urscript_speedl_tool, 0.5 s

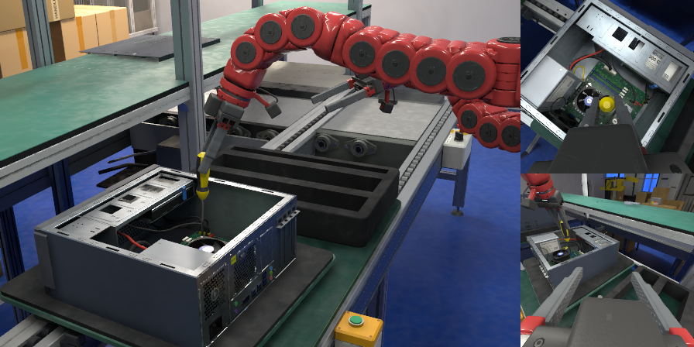R 143 392 1376, -91 32 -28, -28 4 96, 80. L -116 428 1091, -43 90 -6, -20 -3 98, 23. Camera 1518, -1 38 92, 100 1 0

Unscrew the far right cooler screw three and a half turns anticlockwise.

speedl(in_tool([0.000, -0.001, 0.001, 0.00, 0.00, 0.00]), a=5) # right
rq_move(0) # right
speedl(in_tool([0.008, 0.000, 0.003, -0.61, -0.04, 1.46]), a=5) # left
rq_move(255) # left
